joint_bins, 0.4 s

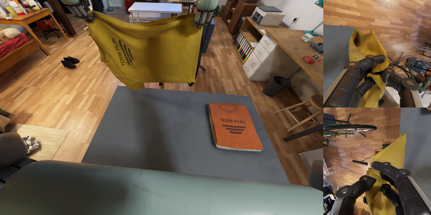R joints 131 6 -122 55 -70 26 -40, 756 -112 545, 50 0 -87, -87 0 -50, 4, tips 0 -8 144, 23 -1 146, 0 13 146, -23 -1 144. L joints 130 30 -126 45 -73 28 -75, 756 414 552, 50 0 -86, 86 -1 50, 1, tips 0 8 144, 23 5 142, 0 -10 149, -23 4 143. Torso joints 799. Base. Head 5 55. Camera 129 8 735, 57 5 -82, 9 -100 0

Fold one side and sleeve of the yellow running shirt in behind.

128 129 129 130 128 127 129 0 128 128 128 128 128 128 128 128 128 128 128 128 128 128 128 128 128 128 128 0 128 128 128 128 128 128 128 128 128 128 128 128 128 128 128 128 128 128
